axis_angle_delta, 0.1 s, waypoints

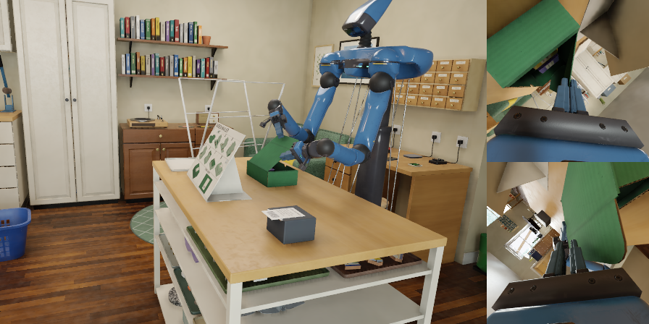R 540 70 1052, 24 80 -55, -61 -31 -73, 14. L 582 201 968, 40 -85 -34, 64 -1 77, 5. Base. Camera 1389 1654 1309, -38 -90 -22, -93 38 5

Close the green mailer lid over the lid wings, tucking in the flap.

right position: -0.8 4.7 0.3; rotation: -0.74 -0.06 0.67 1.5
left position: 0.1 0.1 -0.1; rotation: -0.28 0.96 0.09 0.4; gripper: 0.6
base: 0.0 0.0 0.0
